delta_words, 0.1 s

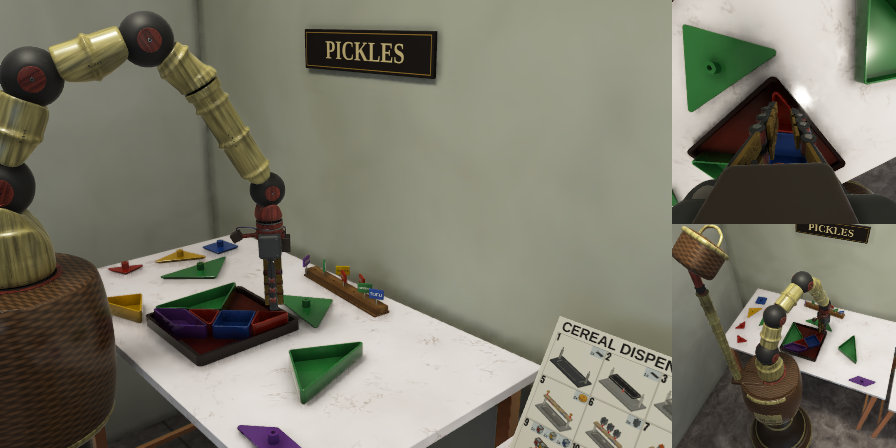R -160 665 1454, 1 100 0, 5 0 -100, 20. Base. Camera 757, 0 31 95, 100 1 0

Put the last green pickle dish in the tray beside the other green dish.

R right 32 down 1 near 45 ccw 10 B500500500
